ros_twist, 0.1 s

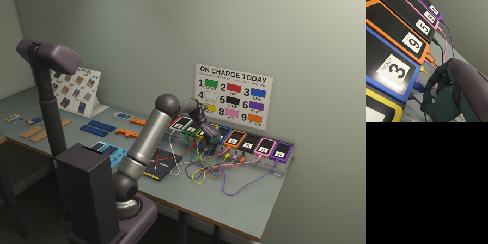R 631 -112 892, -7 -6 -100, -1 -100 6, 0, tips 16 41 107, 19 54 110, 7 45 64, -10 42 57, -22 42 52. Base. Camera -622 -645 1802, 76 43 -49, 49 -87 0

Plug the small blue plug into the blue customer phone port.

twist: {linear: {x: 0.000, y: -0.002, z: -0.003}, angular: {x: 0.00, y: 0.00, z: 0.00}}
gripper: {position: 0.003}
thumb: {thumb_x: 0.000, thumb_y: -0.062, thumb_z: 0.019}
index: {index_x: -0.010, index_y: 0.050, index_z: 0.018}
middle: {middle_x: 0.000, middle_y: -0.005, middle_z: 0.025}
ring: {ring_x: -0.002, ring_y: 0.004, ring_z: 0.031}
little: {little_x: -0.009, little_y: 0.008, little_z: -0.002}
cmd_vel: {linear: {x: 0.000, y: 0.000}, angular: {z: 0.00}}
